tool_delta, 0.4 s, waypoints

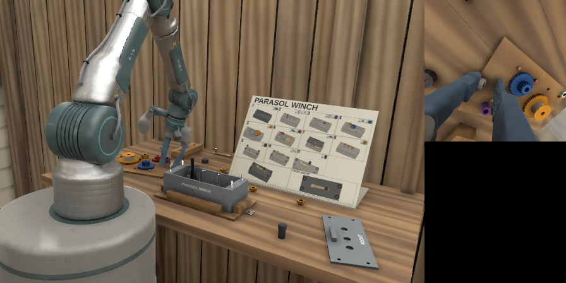R -154 441 1271, -25 97 2, -97 -25 3, 29. Base. Camera 465, 1 27 96, 100 -4 0

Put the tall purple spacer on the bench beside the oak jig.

R499502493500500500501 B500500500
